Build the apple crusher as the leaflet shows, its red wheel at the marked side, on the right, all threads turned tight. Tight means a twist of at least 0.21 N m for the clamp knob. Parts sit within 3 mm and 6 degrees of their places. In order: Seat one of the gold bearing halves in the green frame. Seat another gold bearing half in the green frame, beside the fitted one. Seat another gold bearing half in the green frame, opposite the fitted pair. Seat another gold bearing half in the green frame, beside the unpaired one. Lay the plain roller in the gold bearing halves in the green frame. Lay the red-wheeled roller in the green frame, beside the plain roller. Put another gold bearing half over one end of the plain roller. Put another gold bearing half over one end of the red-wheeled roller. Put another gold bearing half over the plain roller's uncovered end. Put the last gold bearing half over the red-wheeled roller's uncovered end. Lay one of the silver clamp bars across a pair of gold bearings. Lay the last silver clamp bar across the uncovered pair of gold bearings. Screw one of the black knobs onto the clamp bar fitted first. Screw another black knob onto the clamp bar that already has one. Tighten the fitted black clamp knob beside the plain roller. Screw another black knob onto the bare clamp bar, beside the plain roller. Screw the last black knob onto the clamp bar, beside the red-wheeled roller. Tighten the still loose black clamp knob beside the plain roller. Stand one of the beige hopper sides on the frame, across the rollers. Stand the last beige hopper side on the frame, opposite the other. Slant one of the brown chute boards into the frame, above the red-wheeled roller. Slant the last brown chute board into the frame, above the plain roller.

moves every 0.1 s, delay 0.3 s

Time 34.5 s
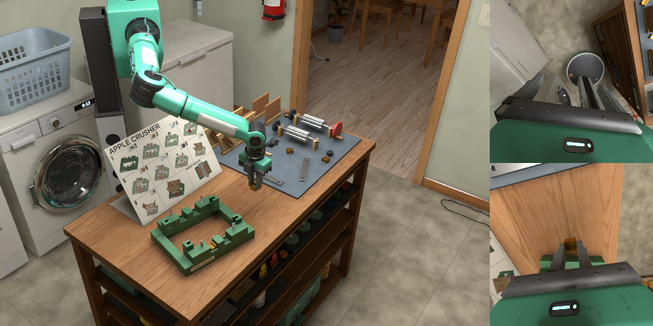C536 R506761570501600501576500435023e420667581 L443683824500600500521500402110e394653899

R471490443500507500500
R473491447499506500500
R476493451499505500500
R481500462499504500500
R486509474499503500500
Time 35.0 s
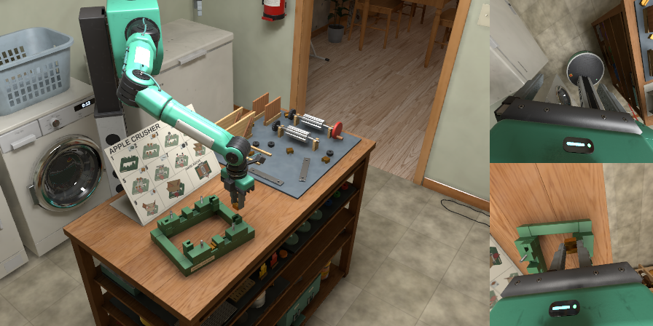C536 R491756540500600501567501426023e414666580 L443683824500600500521500402110e393653899

R492517486499502500500
R495521494
R498521499
R498516500
R498508501
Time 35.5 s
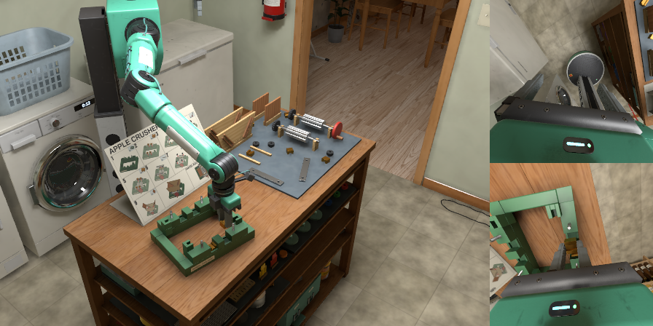C536 R484761524500600500563500422023e420668581 L443683824500600500521500402110e393653899

R498502501
hold
hold
hold
hold
